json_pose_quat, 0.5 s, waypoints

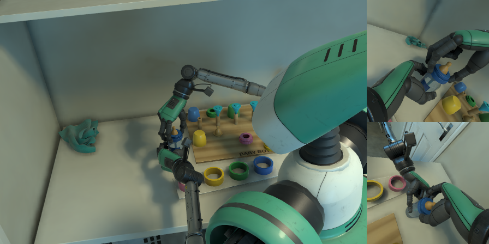R 585 -163 127, 1 -1 -100, 7 100 -1, 46, tips 16 15 124, 23 74 125, 6 76 125, -10 43 56, -22 42 51. L 588 -163 71, 40 -86 -33, -91 -42 0, 46, tips 15 -16 124, 24 -76 125, 7 -77 125, -10 -43 56, -22 -42 51. Base. Camera -126 545 883, 56 -60 -57, -76 -65 -6
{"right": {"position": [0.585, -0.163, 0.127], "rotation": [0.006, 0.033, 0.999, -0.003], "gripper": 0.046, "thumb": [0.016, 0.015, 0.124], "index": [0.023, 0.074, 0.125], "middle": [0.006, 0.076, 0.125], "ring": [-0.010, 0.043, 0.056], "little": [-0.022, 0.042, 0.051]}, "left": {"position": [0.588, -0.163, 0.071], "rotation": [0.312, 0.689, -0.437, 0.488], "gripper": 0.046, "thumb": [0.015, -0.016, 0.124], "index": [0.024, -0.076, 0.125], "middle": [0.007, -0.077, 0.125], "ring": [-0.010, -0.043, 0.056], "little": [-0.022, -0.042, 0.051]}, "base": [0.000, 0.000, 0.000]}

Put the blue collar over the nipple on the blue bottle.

{"right": {"position": [0.587, -0.162, 0.123], "rotation": [0.005, 0.527, 0.850, -0.004], "gripper": 0.031, "thumb": [0.016, 0.033, 0.121], "index": [0.022, 0.066, 0.124], "middle": [0.006, 0.067, 0.123], "ring": [-0.011, 0.042, 0.056], "little": [-0.021, 0.041, 0.052]}, "left": {"position": [0.589, -0.162, 0.065], "rotation": [0.310, 0.692, -0.436, 0.485], "gripper": 0.031, "thumb": [0.016, -0.061, 0.107], "index": [0.021, -0.052, 0.119], "middle": [0.006, -0.054, 0.118], "little": [-0.021, -0.042, 0.051]}}
